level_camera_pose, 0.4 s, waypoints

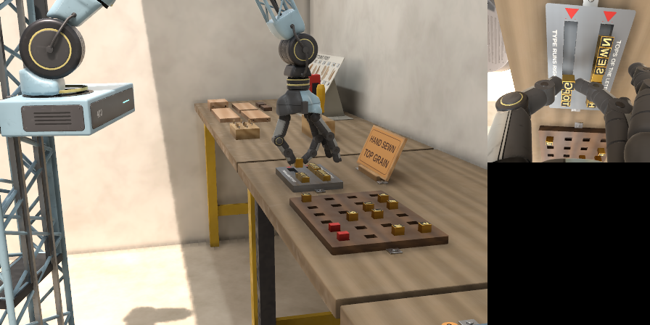R 135 346 1504, 0 100 -1, 98 0 19, 15, tips 0 -21 176, 30 95 176, 0 17 178, -30 96 176. Camera 402, -1 23 97, 100 3 0
R534586626500600499598500519015t500500500i500500500m500500500r500500500

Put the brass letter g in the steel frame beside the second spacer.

R533591626500600500598500519000t500508497i500500499m500488495
